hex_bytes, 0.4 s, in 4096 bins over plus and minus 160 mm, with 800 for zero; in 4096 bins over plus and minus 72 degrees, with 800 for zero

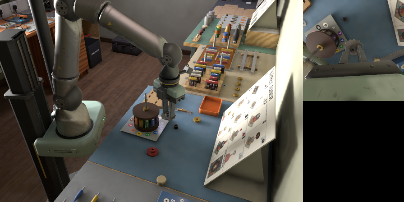R 57 563 747, 1 100 0, 66 -1 -75, 21. Base. Camera 703, 0 57 82, 100 1 0

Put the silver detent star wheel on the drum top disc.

7E139352E80380376DDCB800800800
